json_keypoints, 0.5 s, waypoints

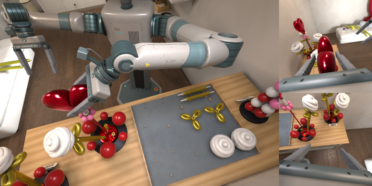R 475 -378 396, 49 9 -87, 18 -98 0, 128. L 662 -76 485, 35 -75 -56, -91 -42 0, 86. Base. Camera 832 217 882, -51 -13 -85, -16 99 -6
{"right": {"points": [416.3, -388.7, 500.5, 461.5, -305.0, 396.5, 487.9, -450.5, 396.0]}, "left": {"points": [620.9, 14.6, 552.3, 614.2, -98.1, 485.4, 710.7, -53.7, 485.3]}, "base": [0.0, 0.0, 0.000]}

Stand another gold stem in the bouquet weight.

{"right": {"points": [415.9, -389.0, 500.5, 461.2, -305.2, 396.5, 487.6, -450.8, 396.0]}, "left": {"points": [607.3, 42.6, 577.7, 600.2, -67.2, 506.2, 696.3, -22.0, 506.1]}}
